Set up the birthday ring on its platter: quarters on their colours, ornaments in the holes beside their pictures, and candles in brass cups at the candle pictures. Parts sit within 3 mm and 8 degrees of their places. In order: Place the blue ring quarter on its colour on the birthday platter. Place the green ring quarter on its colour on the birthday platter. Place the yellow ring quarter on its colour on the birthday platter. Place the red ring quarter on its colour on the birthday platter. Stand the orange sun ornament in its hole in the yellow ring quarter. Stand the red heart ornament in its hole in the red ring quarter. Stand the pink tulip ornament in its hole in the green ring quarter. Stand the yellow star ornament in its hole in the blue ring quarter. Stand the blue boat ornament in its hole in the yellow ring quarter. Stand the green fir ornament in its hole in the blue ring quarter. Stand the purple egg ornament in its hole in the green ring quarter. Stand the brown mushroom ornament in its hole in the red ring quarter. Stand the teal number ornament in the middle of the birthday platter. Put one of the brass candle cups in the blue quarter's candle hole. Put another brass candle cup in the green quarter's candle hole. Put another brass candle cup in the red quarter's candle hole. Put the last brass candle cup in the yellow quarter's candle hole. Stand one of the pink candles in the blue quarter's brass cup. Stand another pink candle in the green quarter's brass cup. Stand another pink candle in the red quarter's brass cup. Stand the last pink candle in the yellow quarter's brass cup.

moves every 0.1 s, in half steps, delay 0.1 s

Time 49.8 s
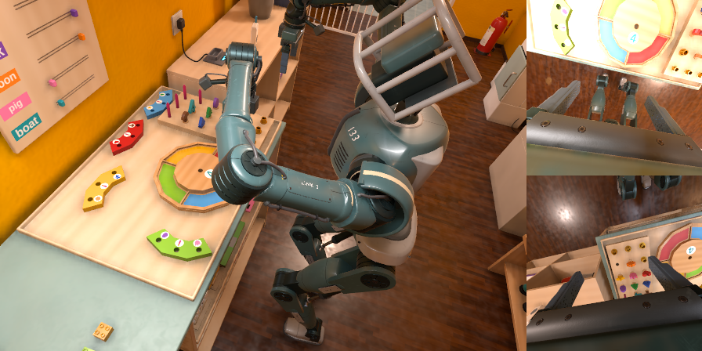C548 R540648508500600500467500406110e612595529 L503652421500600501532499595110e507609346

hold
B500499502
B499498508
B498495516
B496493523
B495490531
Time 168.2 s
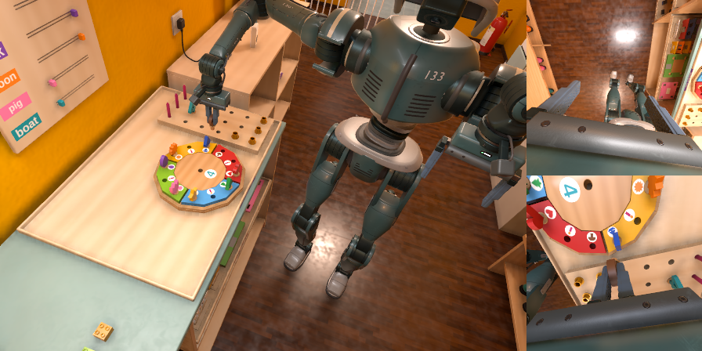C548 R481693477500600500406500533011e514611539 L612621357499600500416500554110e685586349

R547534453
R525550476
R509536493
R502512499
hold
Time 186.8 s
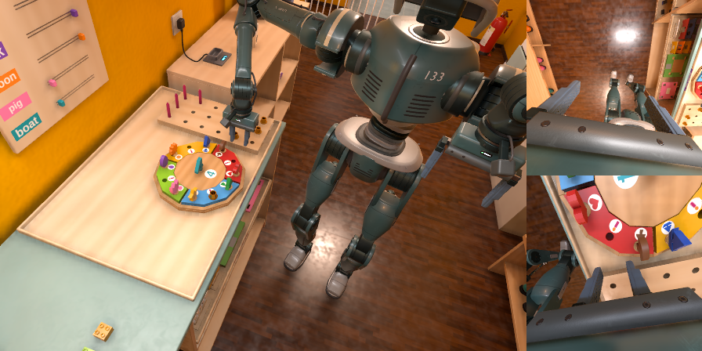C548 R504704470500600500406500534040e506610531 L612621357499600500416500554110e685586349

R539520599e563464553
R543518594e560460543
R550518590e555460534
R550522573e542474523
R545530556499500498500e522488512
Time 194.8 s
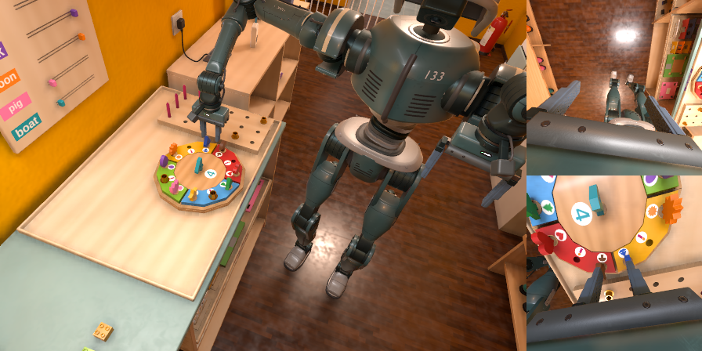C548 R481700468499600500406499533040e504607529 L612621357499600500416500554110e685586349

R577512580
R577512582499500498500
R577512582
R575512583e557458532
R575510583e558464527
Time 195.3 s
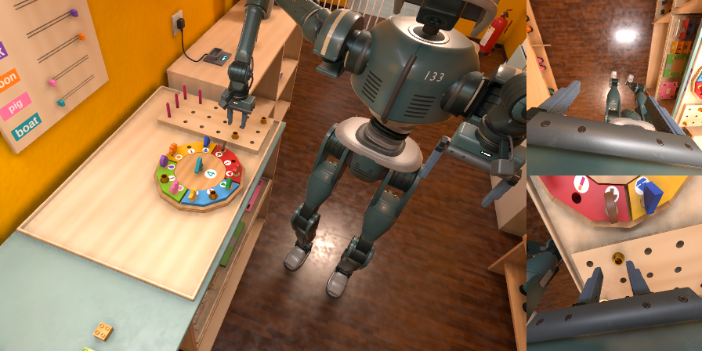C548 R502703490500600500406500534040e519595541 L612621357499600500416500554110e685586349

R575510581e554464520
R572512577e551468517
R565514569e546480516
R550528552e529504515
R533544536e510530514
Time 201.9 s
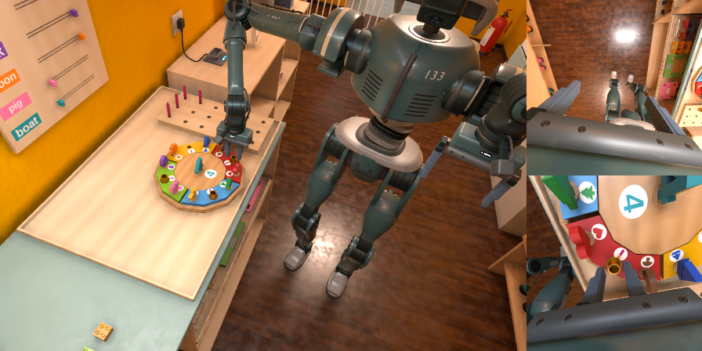C548 R499710457500600500406500533031e498615520 L612621357499600500416500554110e685586349

R499444554e544458558
R500478579
R498510590
R498532590
R499542585
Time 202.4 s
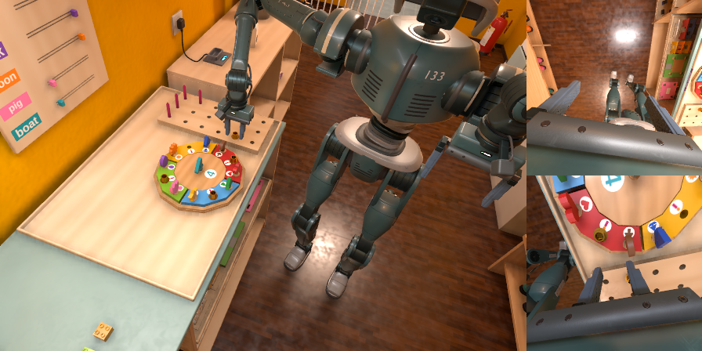C548 R499700473500600499406500533040e509603534 L612621357499600500416500554110e685586349

R500544579502502499500
R498546561
R498548538
R501550516
R501546504
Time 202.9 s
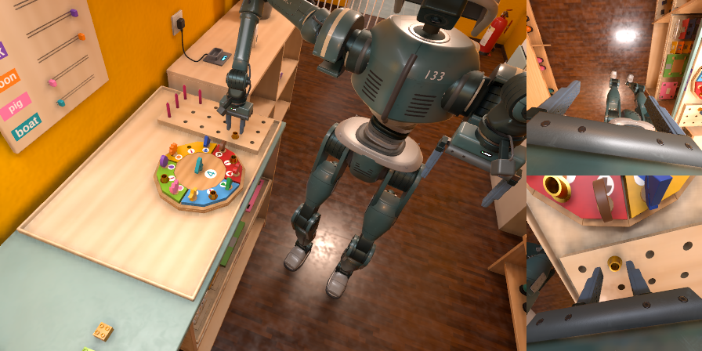C548 R498712491500600500406500534040e512599536 L612621357499600500416500554110e685586349

R500528500
hold
hold
hold
hold
hold
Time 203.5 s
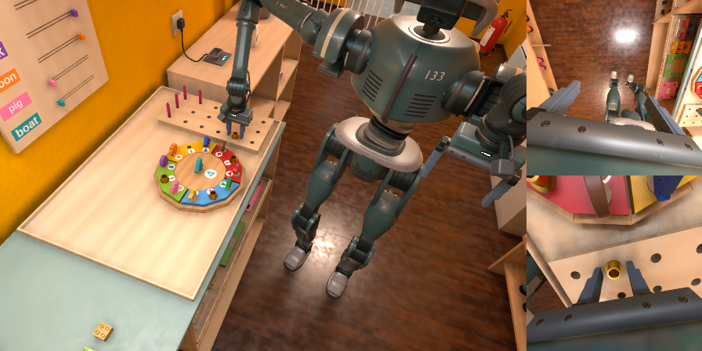C548 R499719491500600500406500534040e509603533 L612621357499600500416500554110e685586349

R499500498
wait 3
R498500501500500500460
hold
R500500500
hold
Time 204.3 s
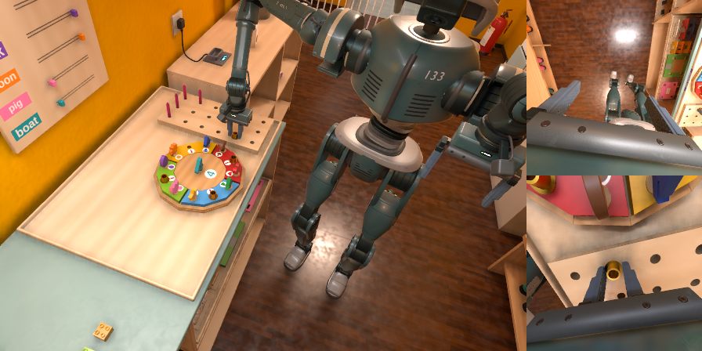C548 R498719491500600500406500534023e509603533 L612621357499600500416500554110e685586349

hold
hold
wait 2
R500474500e520490519
R498446499e533474528
R493428496e537464527
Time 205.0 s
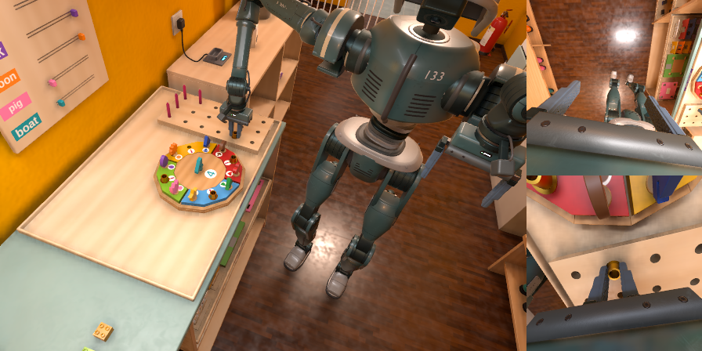C548 R498717491500600500406500534019e510602535 L612621357499600500416500554110e685586349

R483422492e536466523
R464430483e523482514
R447444474e502502501
R425462463e480520487
R413478456e464534477
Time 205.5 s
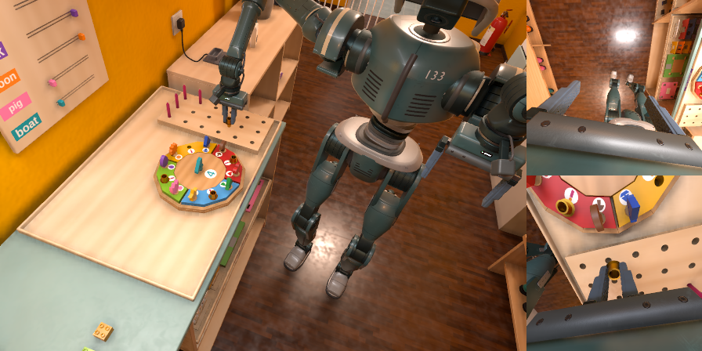C548 R491698488500600500406500534019e517596540 L612621357499600500416500554110e685586349

R406488454
R406494454
R408506455
R416520459
R442540473
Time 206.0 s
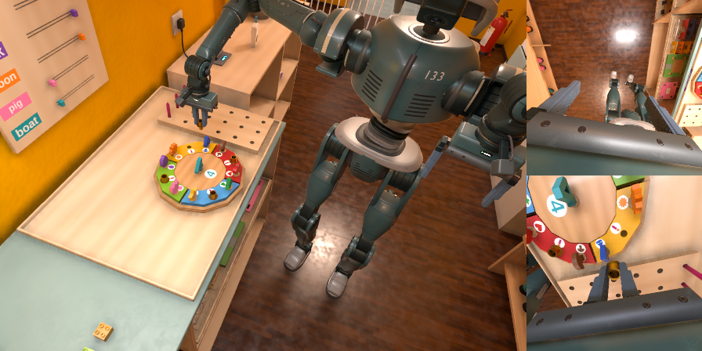C548 R467695475501600500406501534019e505606530 L612621357499600500416500554110e685586349

R471552487501498502500
R491536496
R498512501
hold
hold
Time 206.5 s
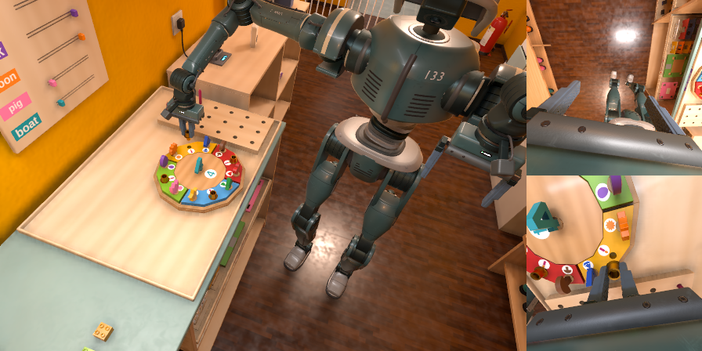C548 R458703471500600500406500533019e500612522 L612621357499600500416500554110e685586349

hold
hold
R502500499
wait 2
R501500502
hold
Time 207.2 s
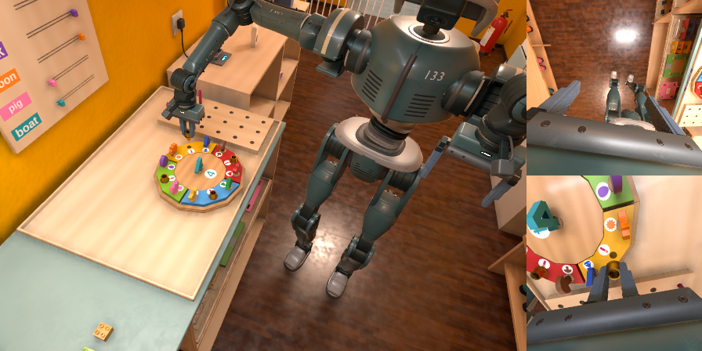C548 R459703471500600500406500533019e500612522 L612621357499600500416500554110e685586349

hold
R501518496
R500534492
R498534492
R499528498
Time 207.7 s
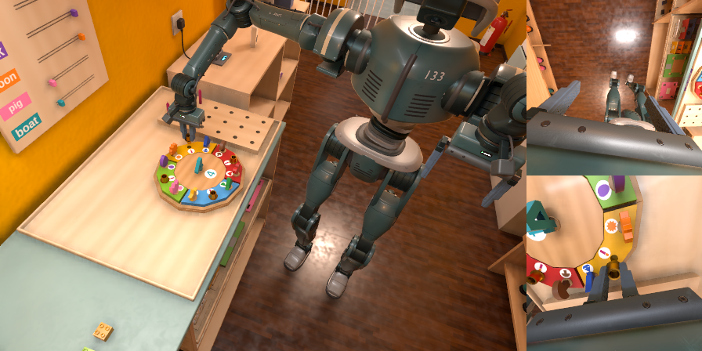C548 R459708470500600500406500533019e499613521 L612621357499600500416500554110e685586349

R500524500
R500524500
R500524500
R500524500
R500514500
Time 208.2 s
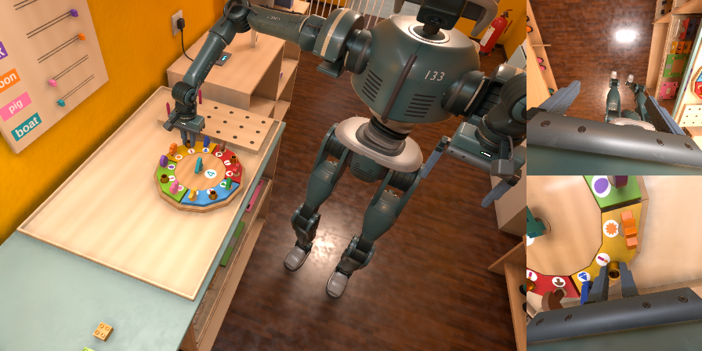C548 R458715470500600500406500534019e497616518 L612621357499600500416500554110e685586349

hold
hold
R500502500500500500512
hold
R500500500
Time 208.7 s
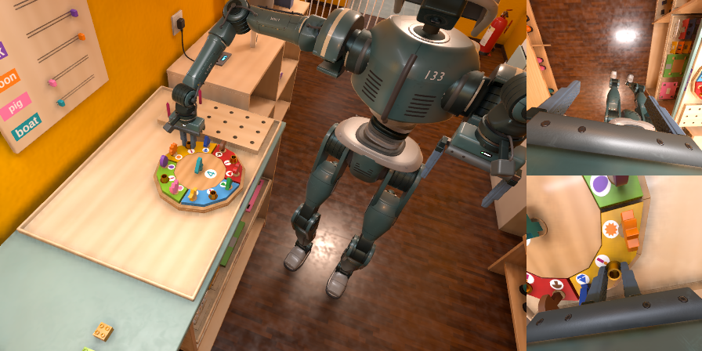C548 R458716470500600500406500534028e497617517 L612621357499600500416500554110e685586349

hold
hold
hold
R500474500
R500448506
R499432527
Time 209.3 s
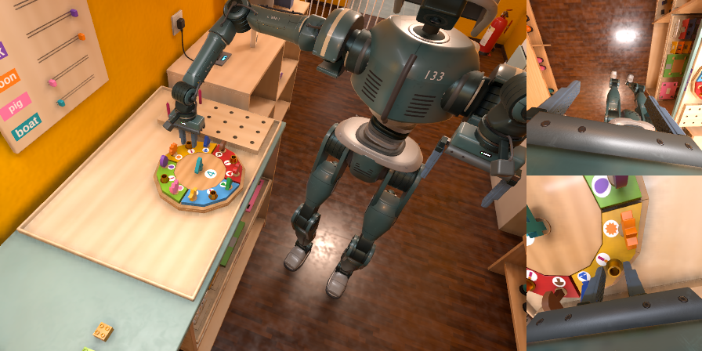C548 R458712470500600500406500533031e497616518 L612621357499600500416500554110e685586349

R501434554
R501454579
R501478593e535466544
R502492601e537474542
R502494601e535474536
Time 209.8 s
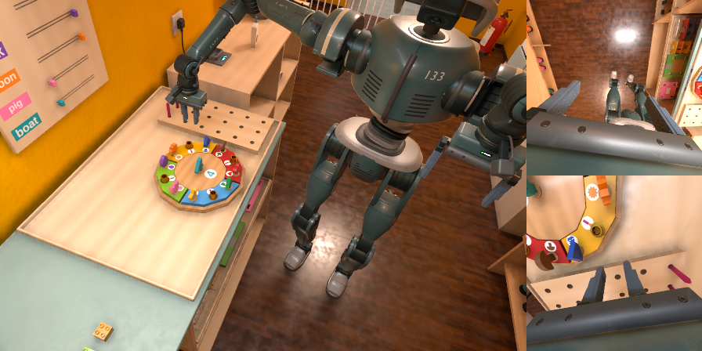C548 R459700489500600500406500533031e505606530 L612621357499600500416500554110e685586349

R504496603
R502496603
R502496601
R502496601
R502496601502502499500
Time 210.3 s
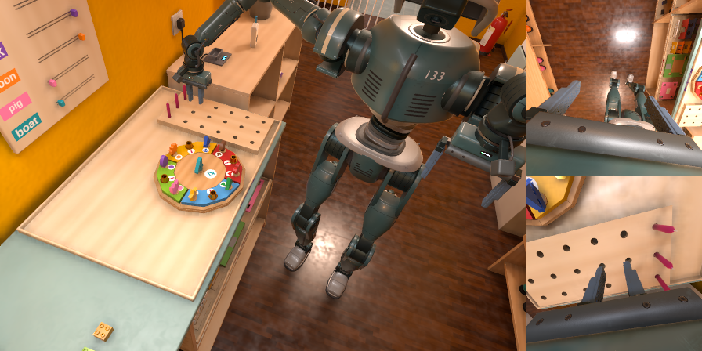C548 R460699517500600499406500534031e514599538 L612621357499600500416500554110e685586349

R503498599e524502520
R503506584
R502518564
R500538535
R499554511
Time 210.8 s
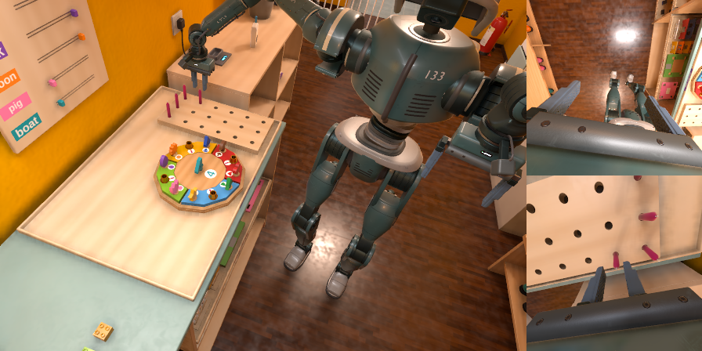C548 R460702539500600500406500535031e519600542 L612621357499600500416500554110e685586349

R500558500
R500552500
R500530500
R500510500
hold
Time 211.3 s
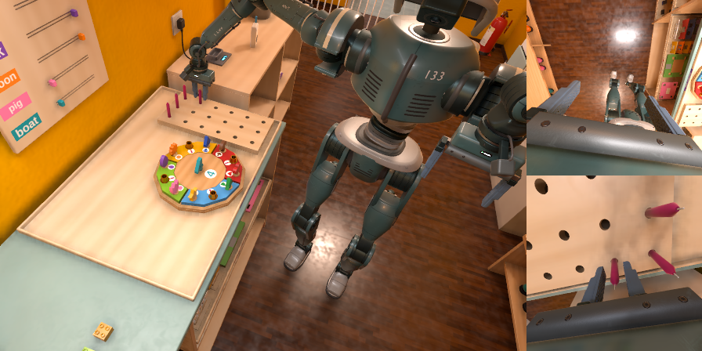C548 R460714539500600500406500534031e513606538 L612621357499600500416500554110e685586349

hold
R499500498500500500477
hold
hold
hold
hold
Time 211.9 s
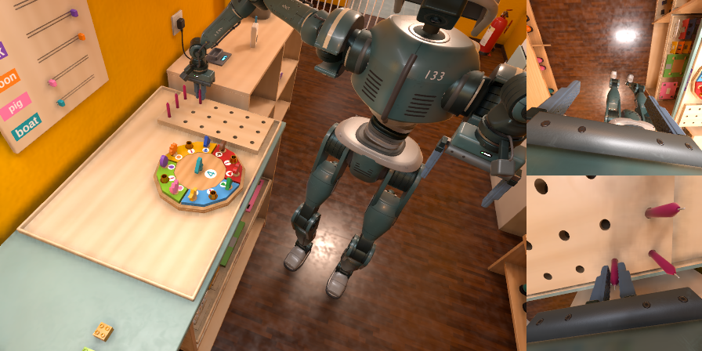C548 R460714539500600500406500534012e513606538 L612621357499600500416500554110e685586349

hold
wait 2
R500474500
R502446499
R503426495
R503422482e533466520
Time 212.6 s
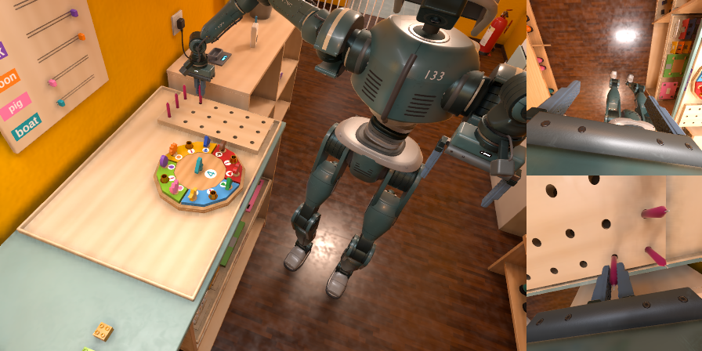C548 R460706539500600500406500534011e516603540 L612621357499600500416500554110e685586349

R506430463e529468515
R511444443
R514464425
R517482412
R520492403
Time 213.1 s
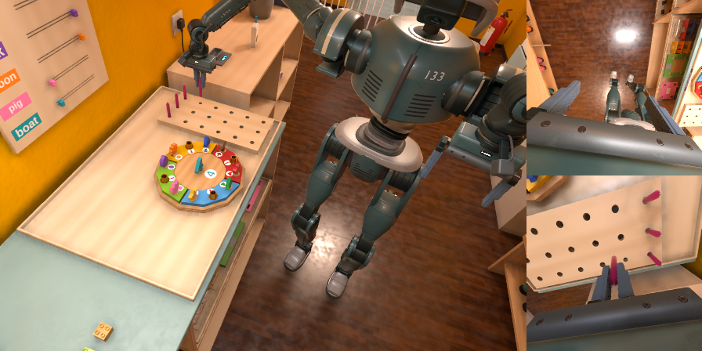C548 R463691525500600501406499534011e522594543 L612621357499600500416500554110e685586349

R521496396
R520498395e477508486
R521500396e475516486
R521498396
R521498396
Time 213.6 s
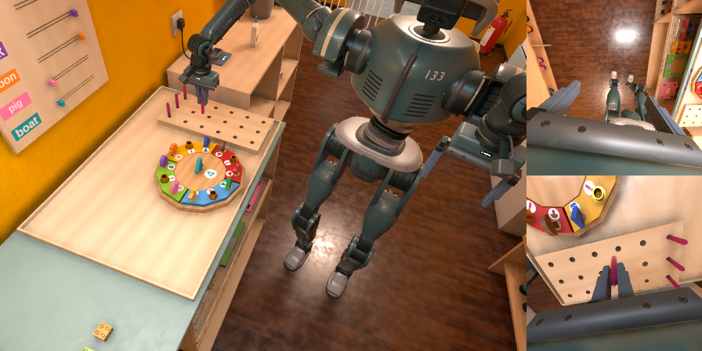C548 R469690497500600501406500534011e517594539 L612621357499600500416500554110e685586349

R521498396498500499500
R521498396
R522498396
R522498396
R521498396
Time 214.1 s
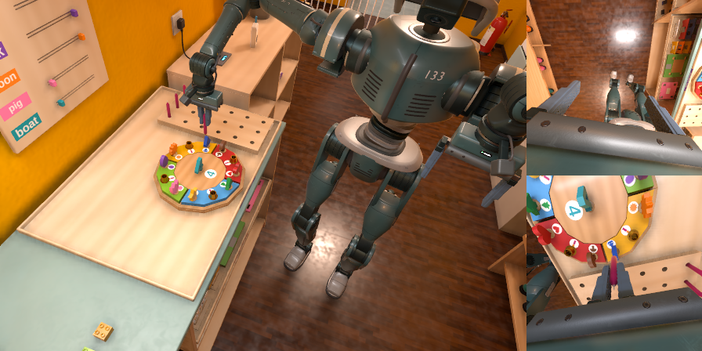C548 R474689469501600500406501534011e506602531 L612621357499600500416500554110e685586349

R521498396
R521498398
R521498398
R521496396
R521498396
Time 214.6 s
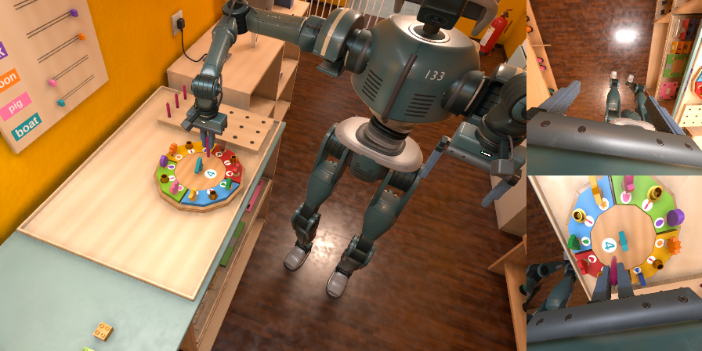C548 R480688441501600500406501534011e496616515 L612621357499600500416500554110e685586349

R521498396
R520502401499500502500e483538409
R517518427e491526430
R510534456
R503528482
